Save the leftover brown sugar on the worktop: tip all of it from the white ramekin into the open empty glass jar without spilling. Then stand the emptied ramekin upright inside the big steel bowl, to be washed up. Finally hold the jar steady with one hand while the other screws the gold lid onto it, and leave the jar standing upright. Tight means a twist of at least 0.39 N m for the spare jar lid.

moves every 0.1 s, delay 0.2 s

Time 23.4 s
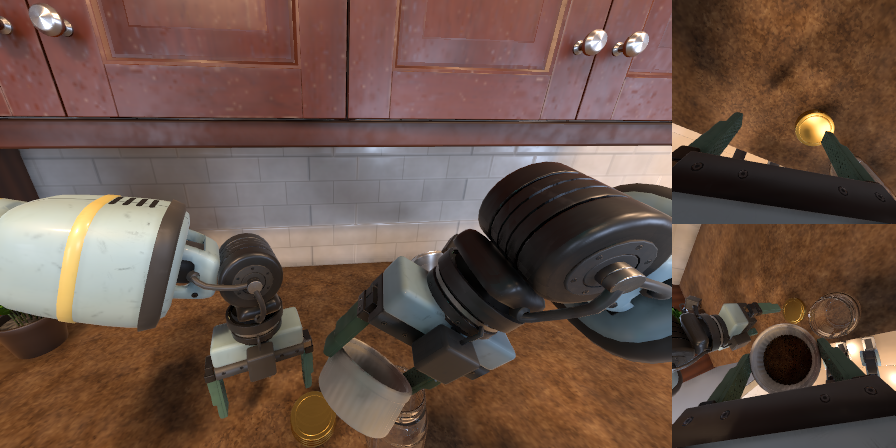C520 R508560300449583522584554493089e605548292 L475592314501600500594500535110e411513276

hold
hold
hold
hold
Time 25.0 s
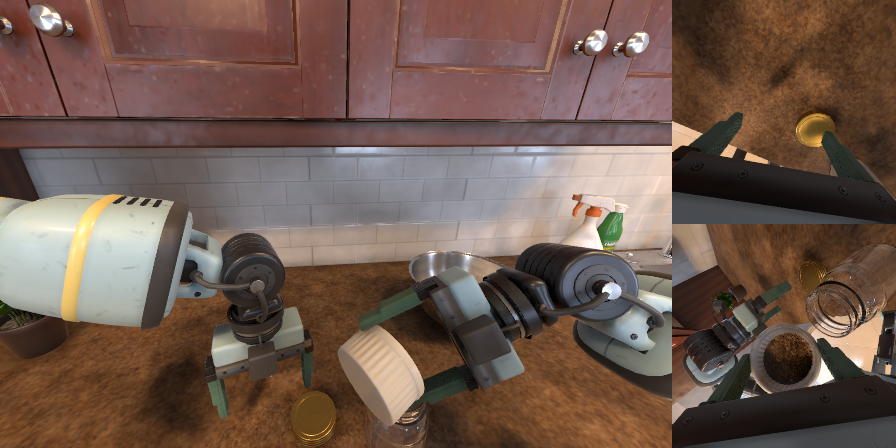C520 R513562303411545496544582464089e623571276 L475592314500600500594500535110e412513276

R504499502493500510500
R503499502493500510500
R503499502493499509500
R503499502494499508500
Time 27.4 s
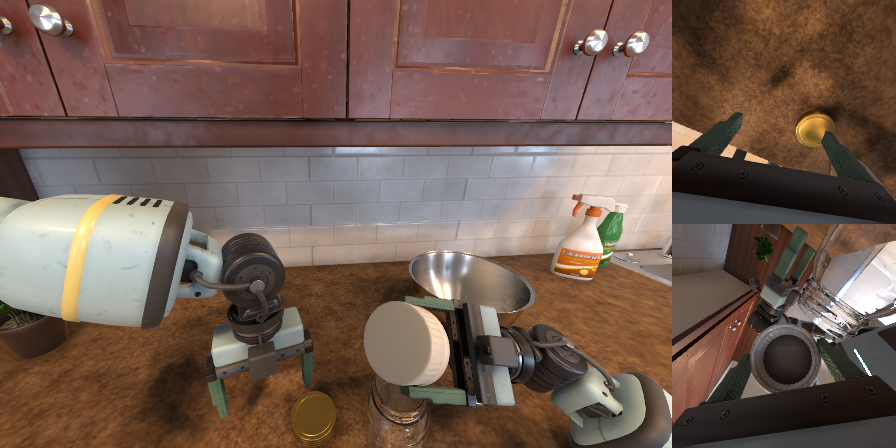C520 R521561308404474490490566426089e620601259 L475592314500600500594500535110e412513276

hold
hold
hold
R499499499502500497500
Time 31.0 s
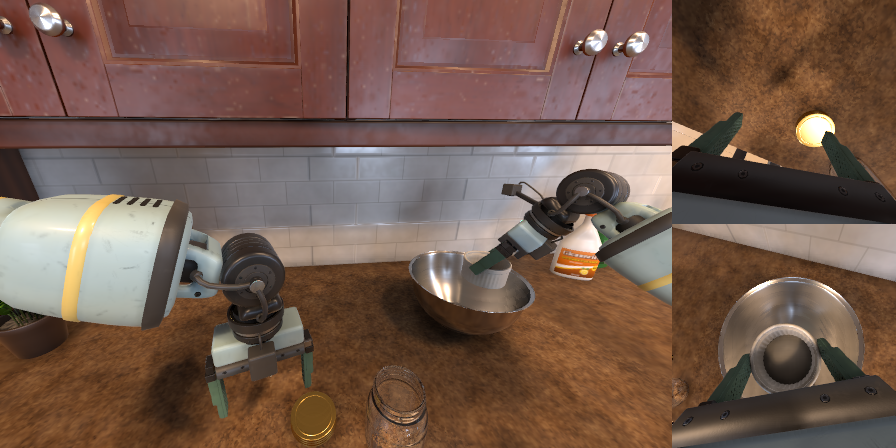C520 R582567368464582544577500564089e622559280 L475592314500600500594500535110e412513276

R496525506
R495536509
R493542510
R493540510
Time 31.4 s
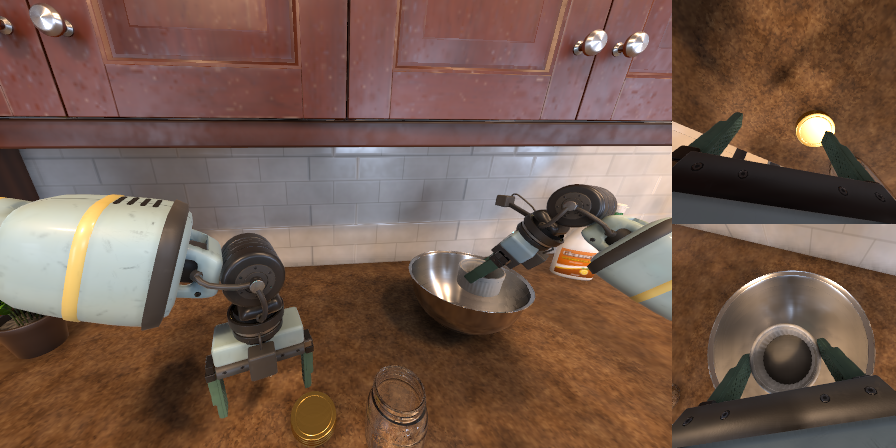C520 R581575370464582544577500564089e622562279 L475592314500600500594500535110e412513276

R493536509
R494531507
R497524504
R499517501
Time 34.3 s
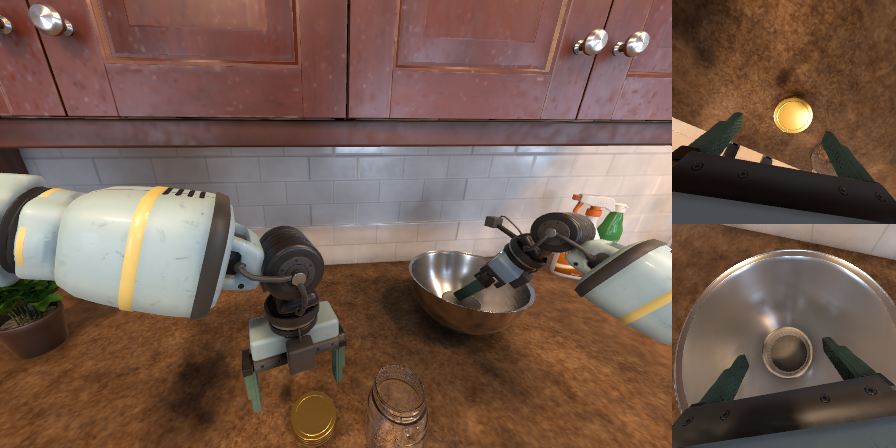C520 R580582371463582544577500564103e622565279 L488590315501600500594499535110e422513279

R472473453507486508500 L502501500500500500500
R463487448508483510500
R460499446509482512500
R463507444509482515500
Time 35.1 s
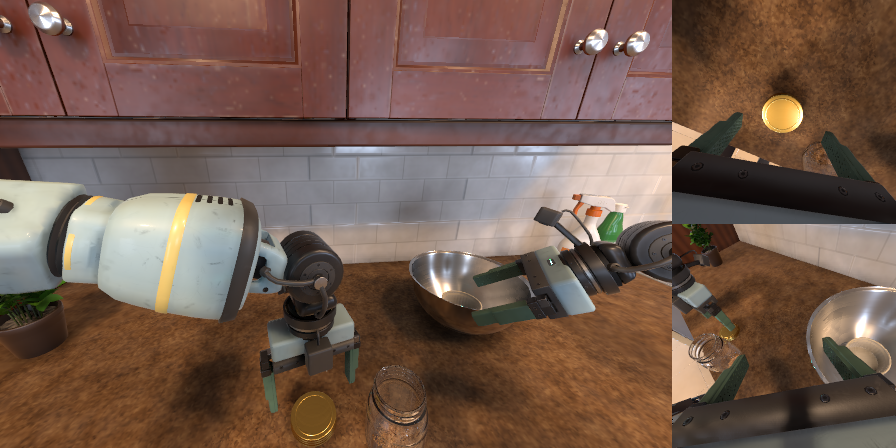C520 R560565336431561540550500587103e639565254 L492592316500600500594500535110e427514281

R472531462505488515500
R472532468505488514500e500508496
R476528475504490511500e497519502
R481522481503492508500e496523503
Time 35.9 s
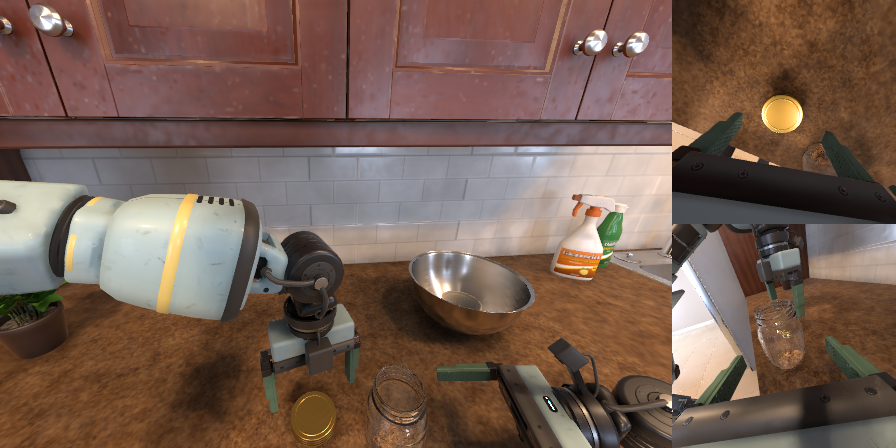C520 R537589304404522517518500598110e643568239 L492592316500600500594500535110e427514281

R500500500
hold
R499500500 L500501500
R495502501 L499506499
R489505503 L497512499
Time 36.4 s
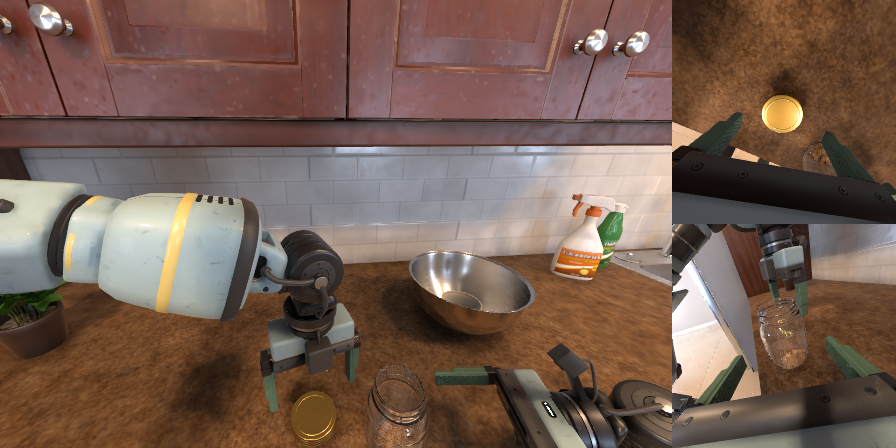C520 R537589303404521516517500599110e643569240 L492592316500600500594500535110e427514281

R480508505 L497520499
R473510506 L499526500
R471510505 L500524500
R472509505 L500518500
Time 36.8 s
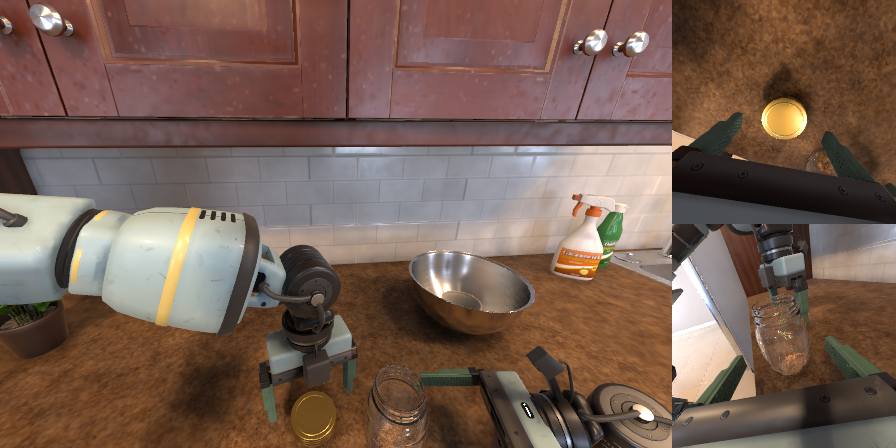C520 R530592305403521516516500599110e641575243 L491598316500600500594500535110e426516282

R477506503 L500512500e503503502
R482504502 L500507499
R488503502
R493502501 L500501500
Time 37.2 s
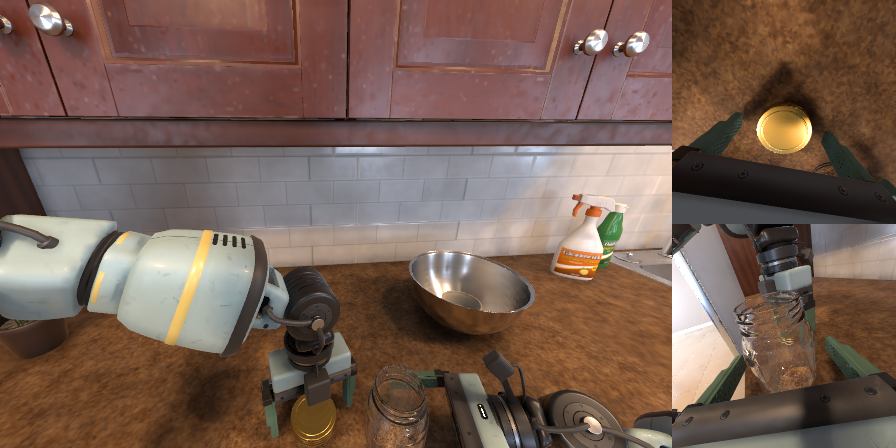C520 R519596307403520516516500599110e635583252 L491606316500600500594500535110e428520284

hold
hold
R501500500500500499460 L500500500500500500460
R500500500500500499460 L500500500500500500460
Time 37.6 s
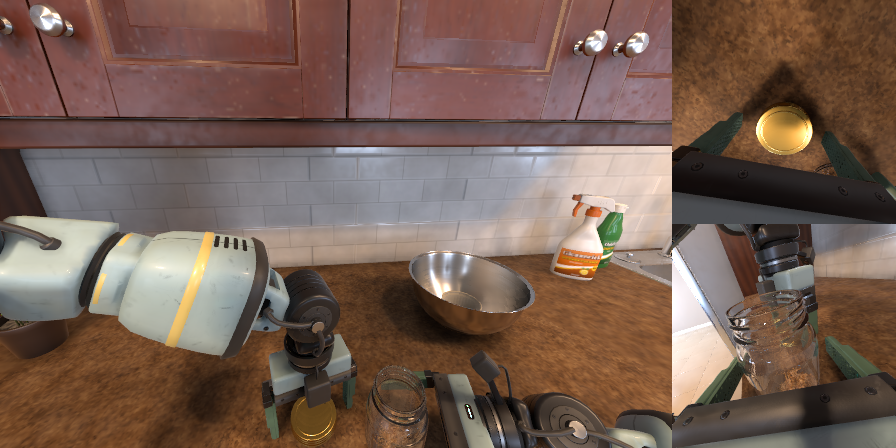C520 R516596307403520516517500599110e633585255 L491606316500600500594500535110e428520284

R500500500500500500460 L500500500500500500460
R500500500500500500460 L500500500500500500460
R500500500500500500490 L500500500500500500460
R500500500500500500490 L500500500500500500490
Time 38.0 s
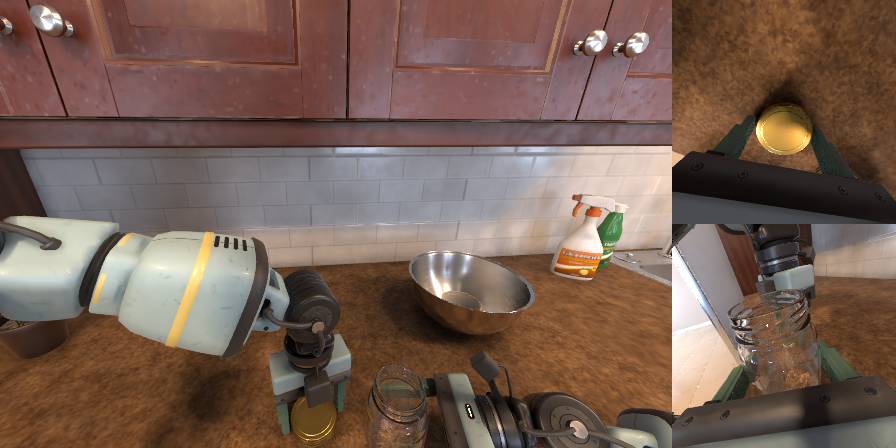C520 R516596307404521516517500599081e633584255 L491606316500600500594500535073e428520284

R500500500500500500490 L500500500500500500490
L500500500500500500490
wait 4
L500493500
L500483500
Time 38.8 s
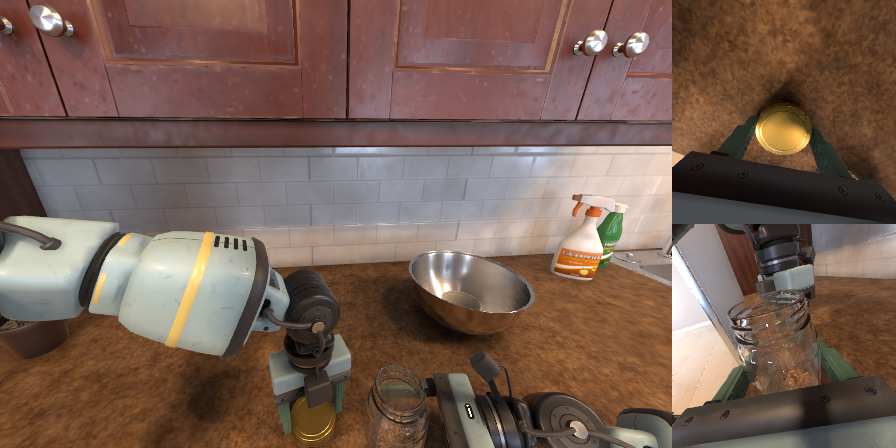C520 R516596307404521516517500599081e633584255 L491606316500600500594500535072e428520284

L502466499
L506451497
L513442493499500501500
L521442488499499501500
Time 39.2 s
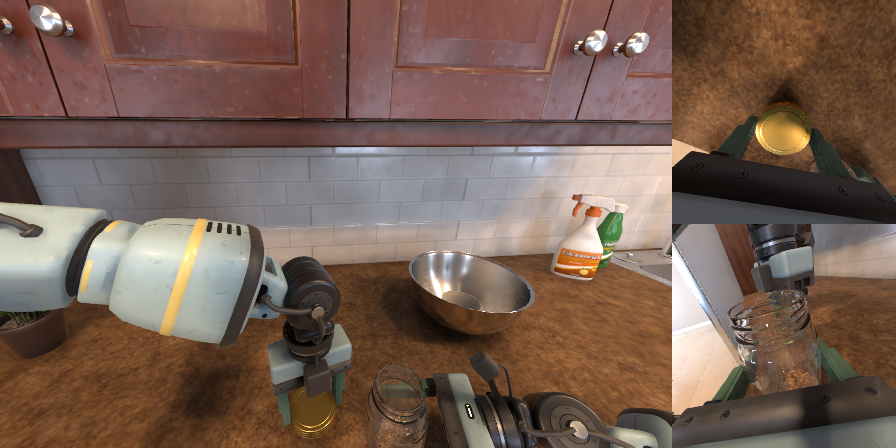C520 R516596307404521516517500599081e633584255 L491601316500600500594500535072e427517282

L532449482
L541460477
L546477473e533494497
L547491473e533500499
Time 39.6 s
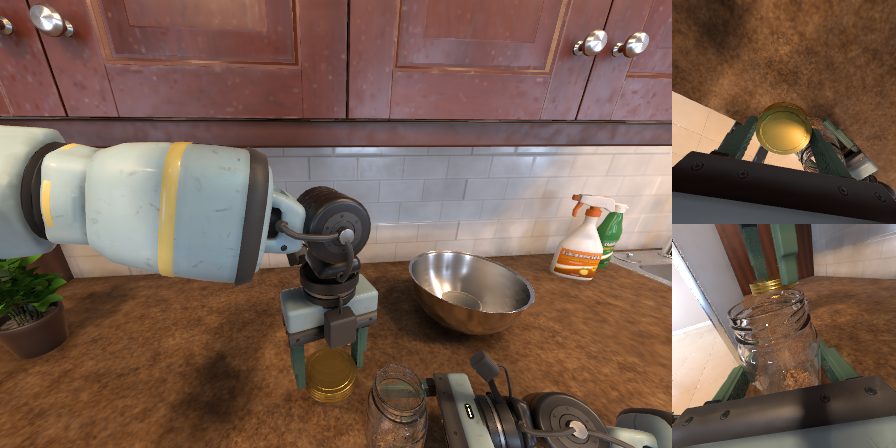C520 R516596307404521516517500599081e633584255 L501574310500600500593501536072e432506277

L538501478500500499500
L528503483500501499500
L516503490
L508502496e505505503
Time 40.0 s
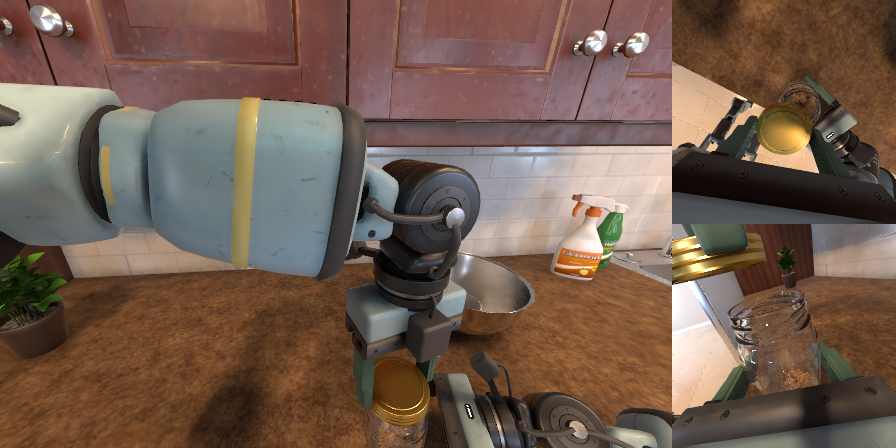C520 R516596307404521516517500599081e633584255 L519568299499600500593501536072e446505275

L503501499e500506504
hold
hold
hold
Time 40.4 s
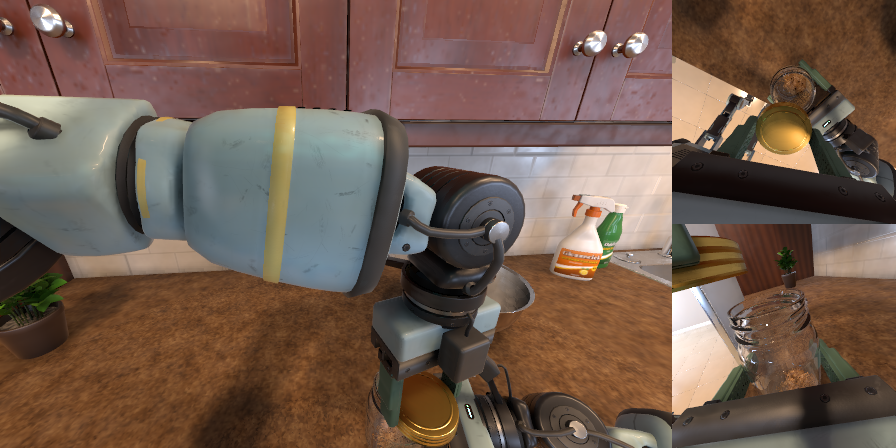C520 R516596307404521516517500599081e633584255 L524569296500600500594500535072e450506276

L499501504
L497501510
L495503521
L494505527
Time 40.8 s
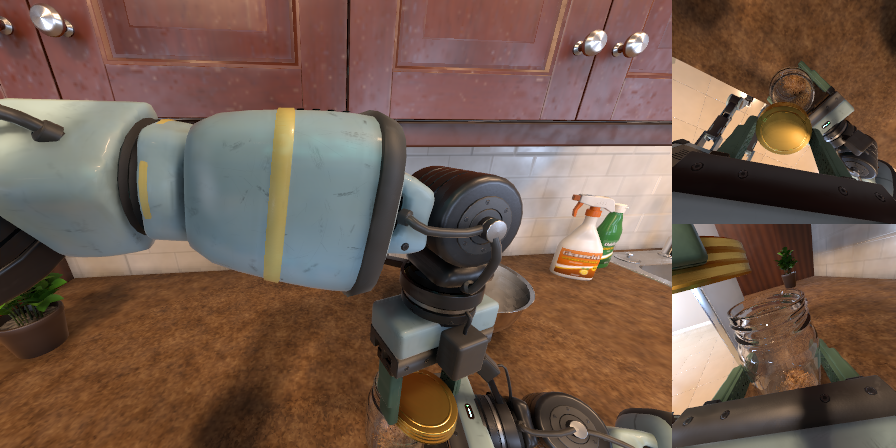C520 R516596307404521516517500599081e633584255 L524569297500600500594500535072e450506276

L496509520
L498513509
L499513502
L500510500
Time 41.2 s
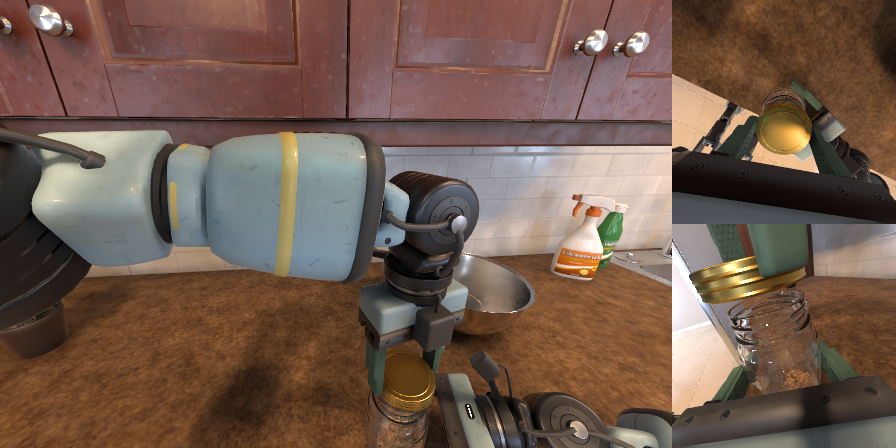C520 R516596307404521516517500599081e633584255 L522572306500600499594500535072e450510279

L500506500
L500504500
hold
hold
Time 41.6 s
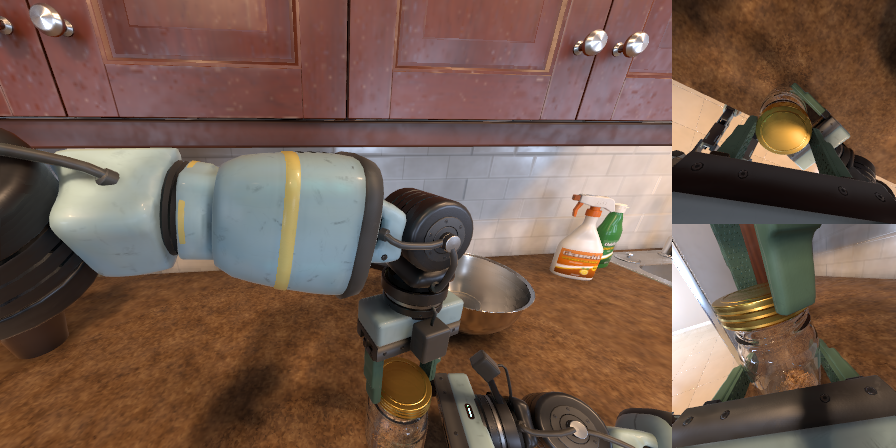C520 R516596307404521516517500599081e633584255 L522576306500600500594500535072e450512280

hold
hold
L501501500
L501502500
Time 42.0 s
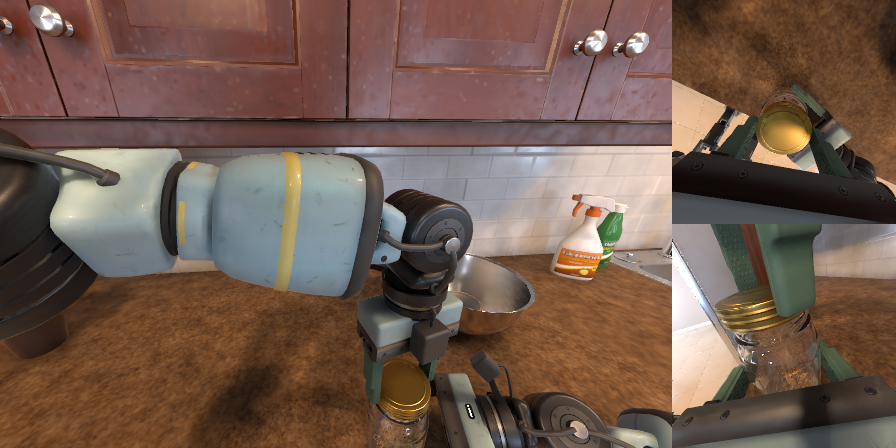C520 R516596307404521516517500599081e633584255 L522576306500600500594500535072e450512280

hold
L501503500
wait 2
L501503500500504499500
L501503500500510499500
L501503500500523499500
L501503500500536499500
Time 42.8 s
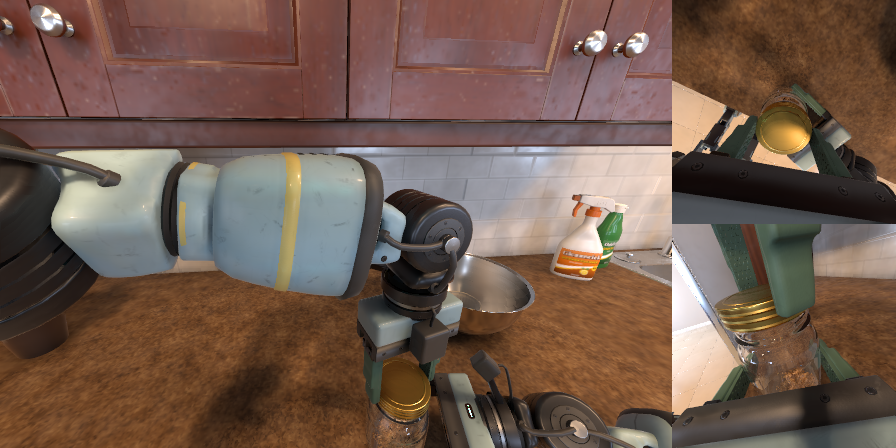C520 R516596307404521516517500599081e633584255 L522576307500600500594500533072e449512280

L501503500500544499500
L501502499500549499500
L502502499500551499500e497510505
L502502499500552499500
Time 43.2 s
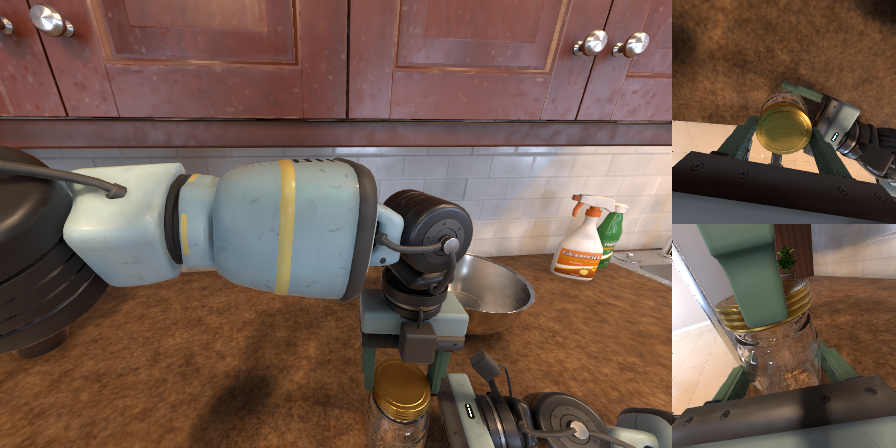C520 R516596307404521516517500599081e633584255 L522576307500600500600500495072e449516282

L501502499500551498500
L501502499499551498500
L501502499499551499500
R500500500500500501500 L501502499499552499500
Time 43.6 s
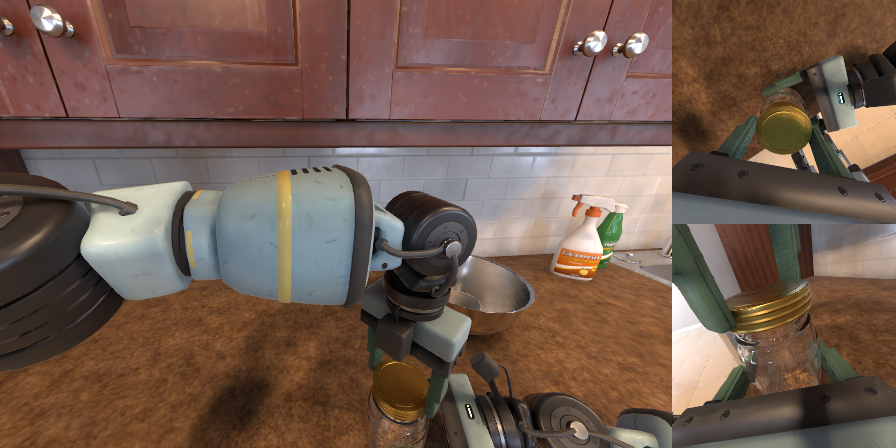C520 R516596307404521516517500599081e633584255 L522577306499600501570501428072e448521284

L501502499499552499500e497511504
L500502499499552499500
L500502499498551499500
L500502499498551499500
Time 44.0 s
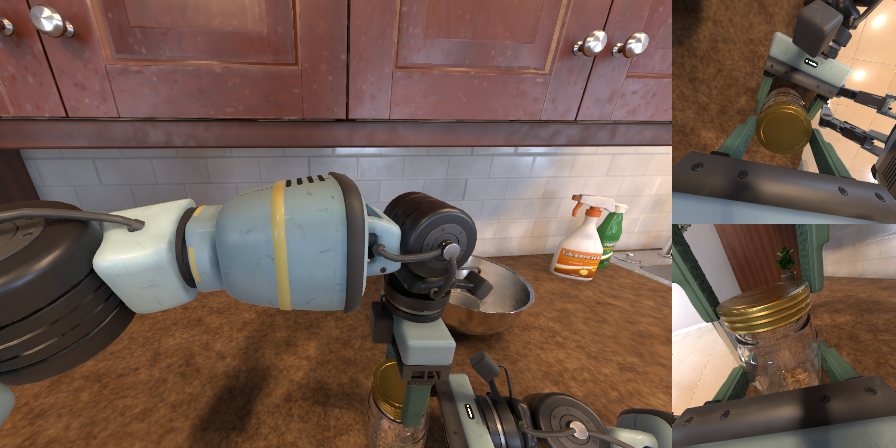C520 R516596307404521517517500599081e633584255 L522577306499600501491501400072e447525286

L500502499499552499500e499508503
L499502499499551500500
L499502500499552500500
L499502500499552500500
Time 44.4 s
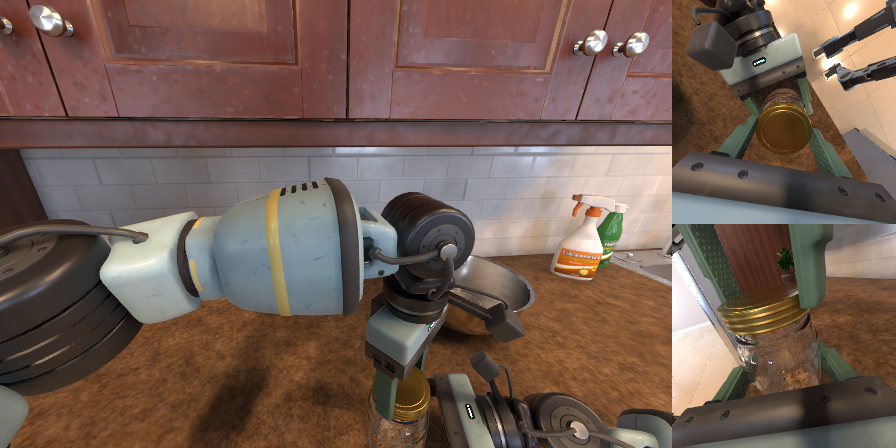C520 R516596307404521517517500599081e633584255 L522577306500600501425501434072e447529287

L499502500499551500500
L500502500499551500500
L500502501499551500500
L500502501500547500500
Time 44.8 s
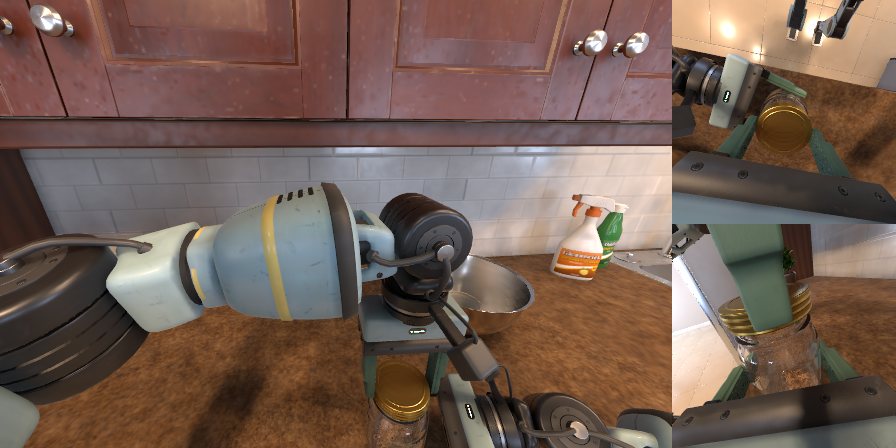C520 R516596307404521517517500599081e633584255 L522577306500600501400500494072e446532288

L500502501500535500500e498502500
L500502501500521500500
L500502501500511500500
hold
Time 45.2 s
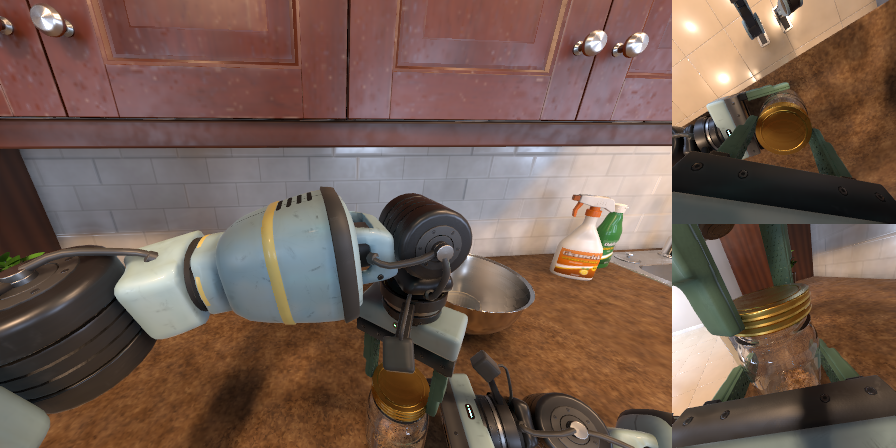C520 R516596307404521517517500599081e633584255 L522577306500600500423500564072e447535289

hold
L500502501500500500518
hold
hold
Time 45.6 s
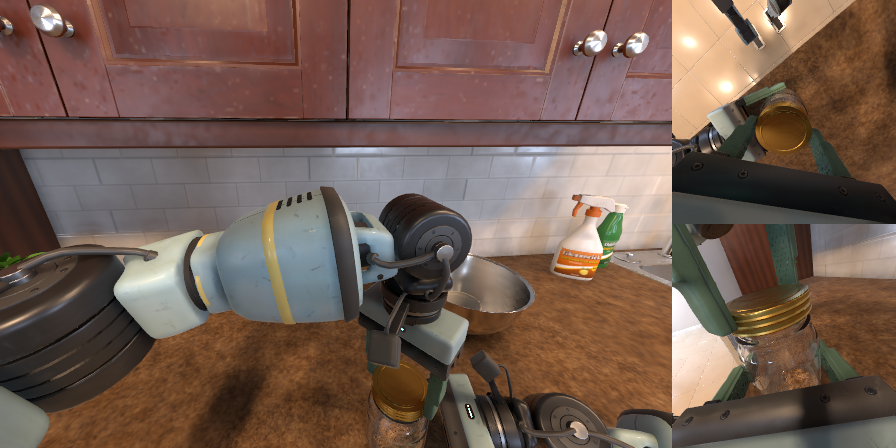C520 R516596307404521517517500599081e633584255 L522577306500600500429500571072e447535289

hold
L500500500500498500500
L500500500500489500500
L500500500500478500500
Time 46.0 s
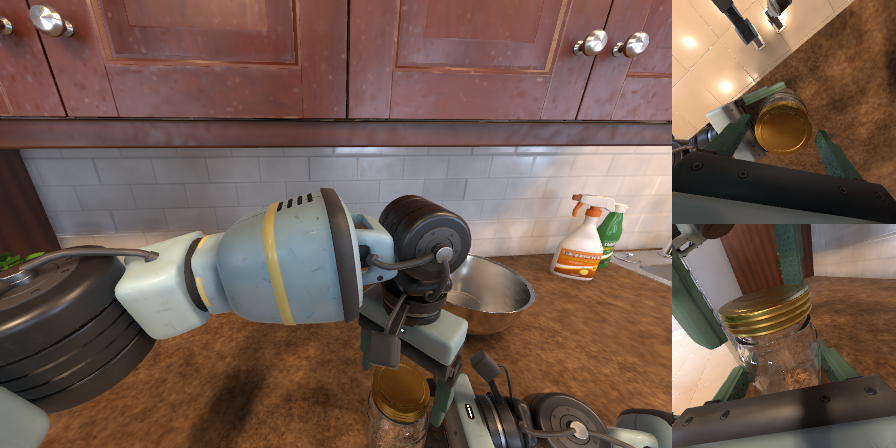C520 R516596307404521516517500599081e633584255 L522578306500600500429500571090e447535289

L500500500500464500500
L500499500500454500500
L500499500500450500500
L501499500500448500500
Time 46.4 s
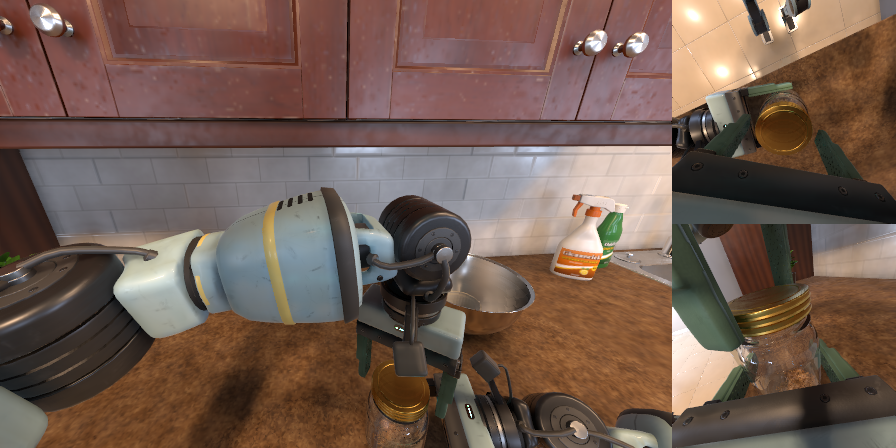C520 R516596307404521516517500599081e633584255 L522578306500600500410500544090e447534289

L501500500500447500500
L500500500500448501500e501490497
L499500500500448501500
L500500500500448500500
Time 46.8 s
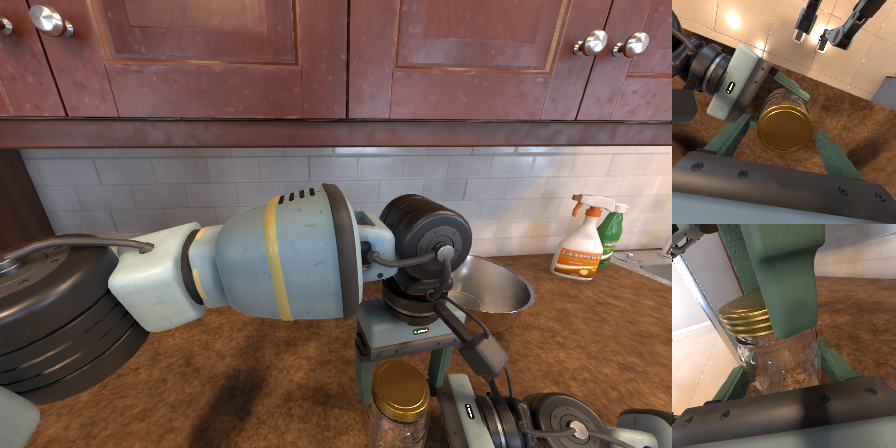C520 R516596307404521516517500599081e633584255 L522578306500600500402500479090e447532288

L500500500500448500500
L500500500500448500500
L500500500500448500500
L500500500500450501500e502489496
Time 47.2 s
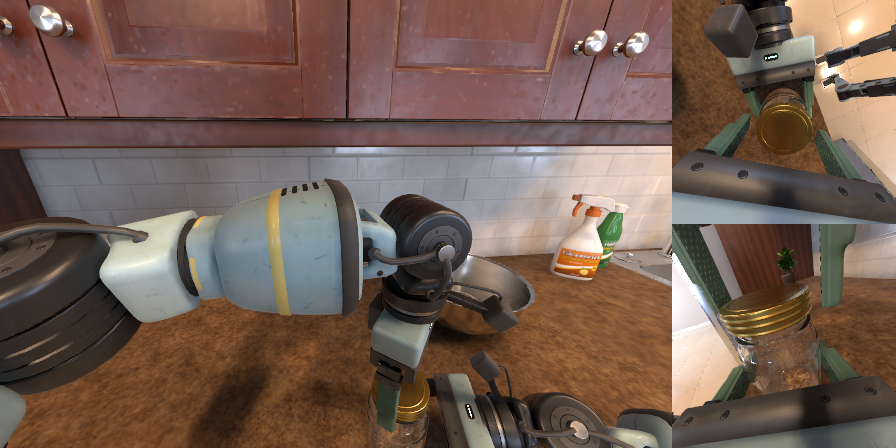C520 R516596307404521516517500599081e633584255 L522578306500600500454500411090e447528287

L501500500500459500500
L500500500500470500460
L500500500500484500460
L500500500500495500460
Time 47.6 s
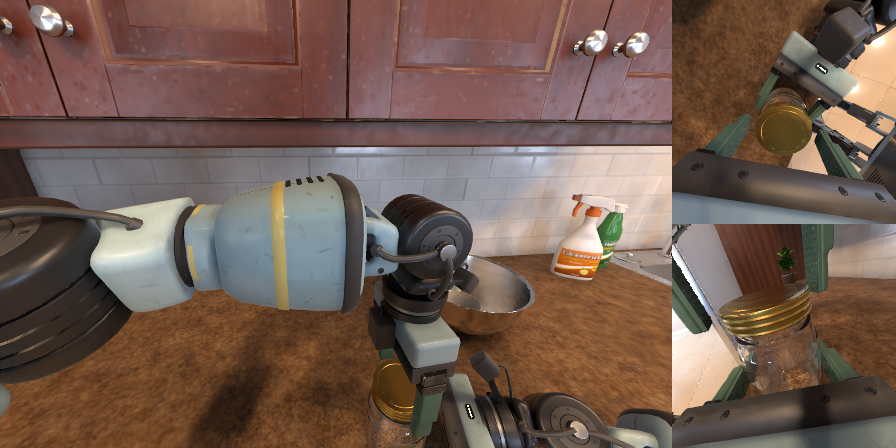C520 R516596307404521516517500599081e633584255 L522578306500600500525500403090e447524286

L500500500500500500460
L500501500500502500490
L500501500500508500490
L500501500500516500490
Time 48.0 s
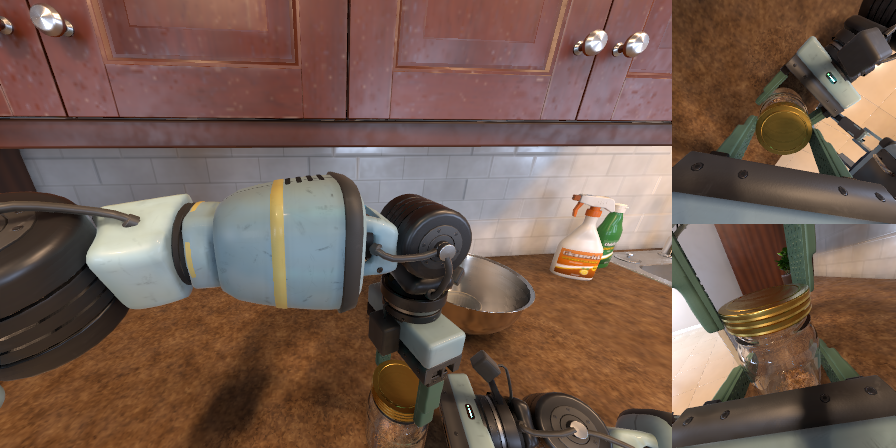C520 R516596307404521516517500599081e633584255 L522578306500600500538500408072e447523285

L500502500500530500500
L500502500500541500500
L500503500500546500500
L500503500500547499500e499508503
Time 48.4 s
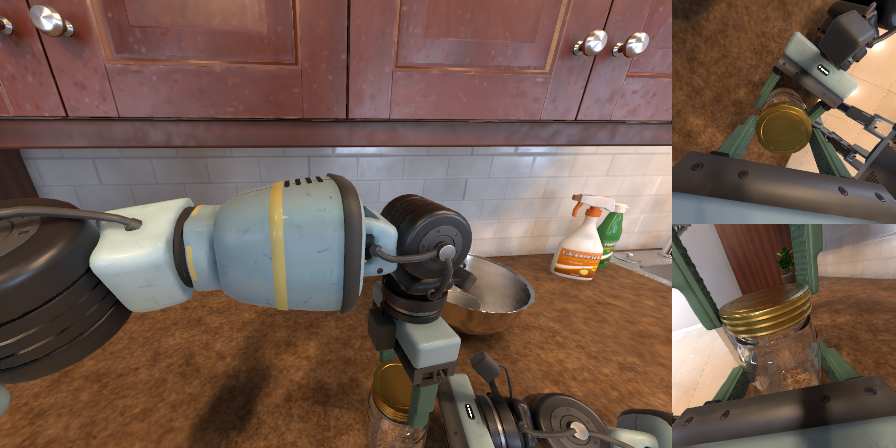C520 R516596307404521517517500599081e633584255 L522578306500600500514500401072e447525286

L500503500500548499500
L500503500500547500500
L500503500500548500500
L500503501500548499500
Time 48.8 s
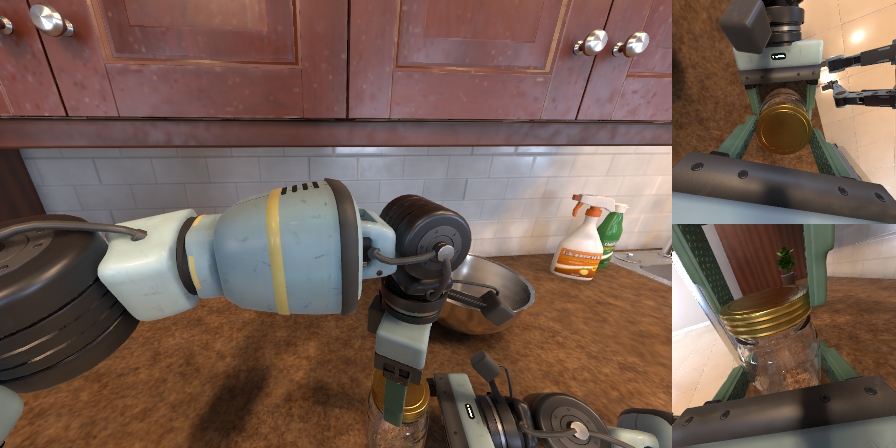C520 R516596307404521517517500599081e633584255 L522578306500600500448500415072e447528287

L500503501500546499500
L500503501500543499500
L501503501501536499500e499503501
L501502500500530500500
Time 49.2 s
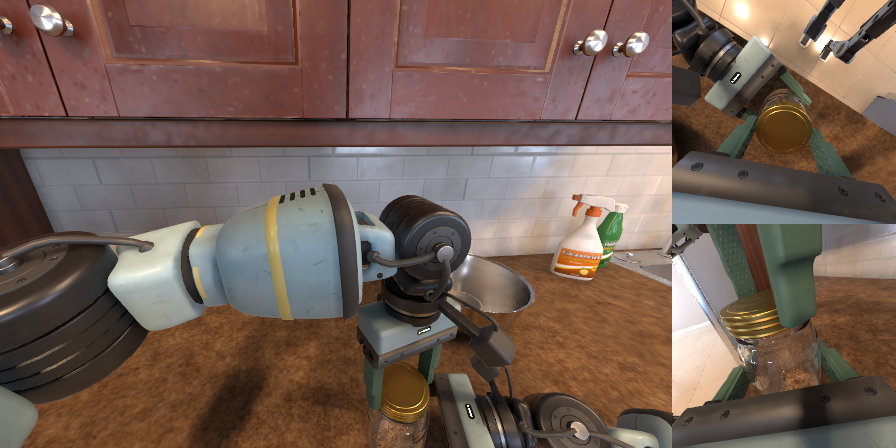C520 R516596307404521517517500599081e633584255 L522578306500600500405500468072e447532288

L501502500500526500500
L500502500500524500500
L500502500500519500500
L500502500500513500500
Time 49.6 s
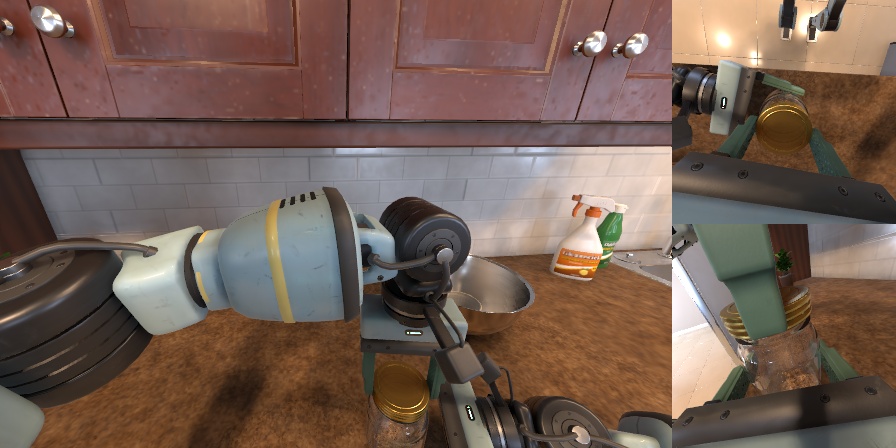C520 R516596308404521518519500598081e633584255 L522578306500600500400500508072e447533289

L500502499500510500500
L500502499500507500500
hold
hold
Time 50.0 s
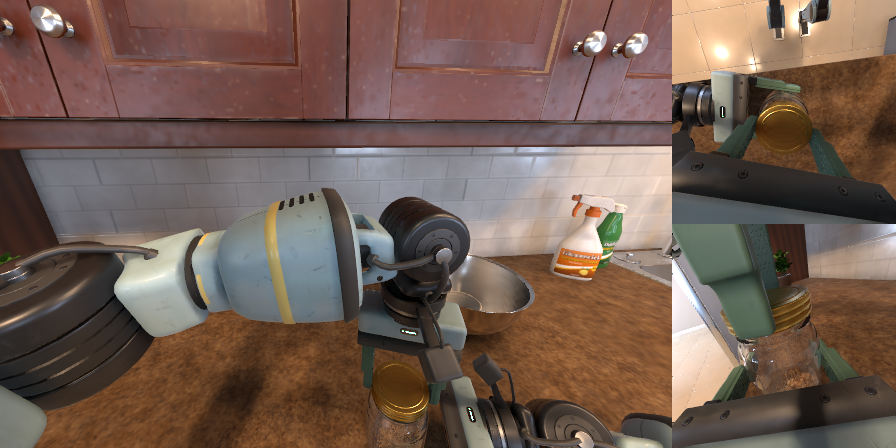C520 R517596308404520520521500598081e634583254 L522579306500600500404500526072e447534289

hold
hold
R498500499500495500529 L500502499500505500520
hold
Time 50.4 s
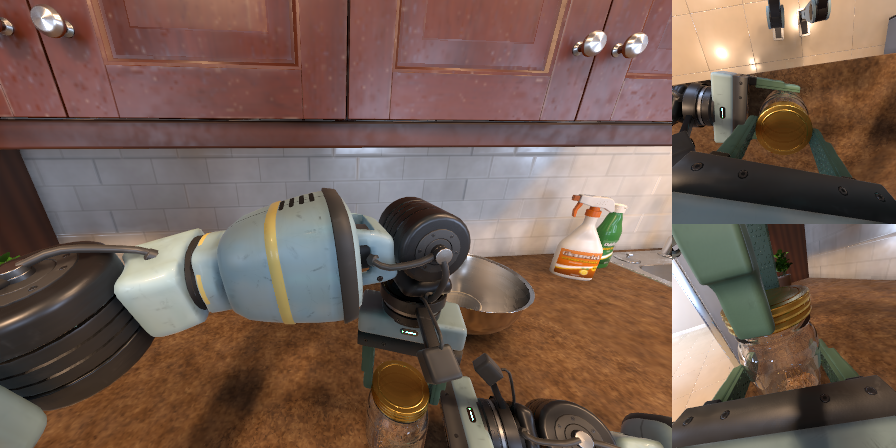C520 R517596308404521520521500598081e634583254 L522579306500600500404500527072e447534289

L500501500
hold
hold
R504498499 L500500500499493500500
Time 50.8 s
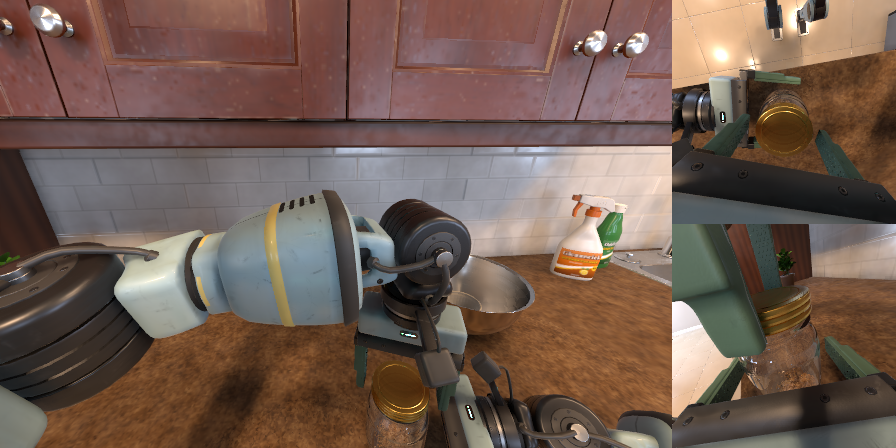C520 R516596307404521517517500598110e633584255 L522579306500600500405500530092e447534289

R510497499 L500500500497482500500
R521493497 L500501499495470500500
R531489495 L500501499493460500500
R537487494 L501501499490456498500
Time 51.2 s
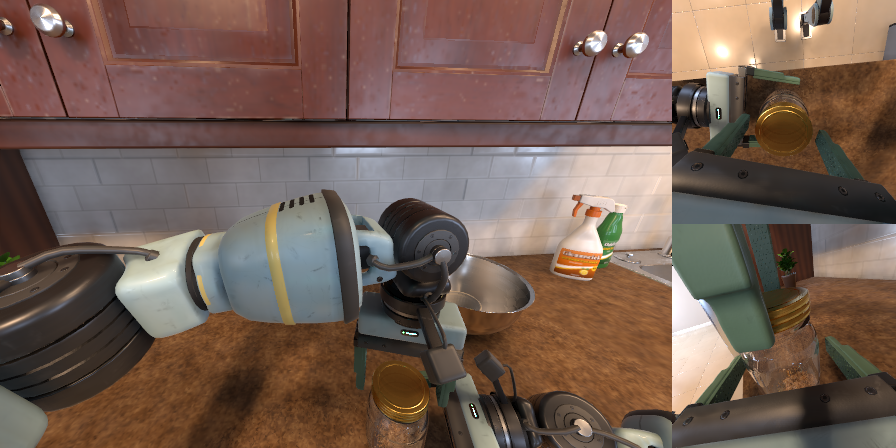C520 R518596307403521516517500599110e634584253 L522579306500600499403500523092e447534289

R537487494 L501501499487455494500
R528490495 L501500499485456491500e476508503
R516494497 L501499500484458489500
R508497499 L502500499485459484500
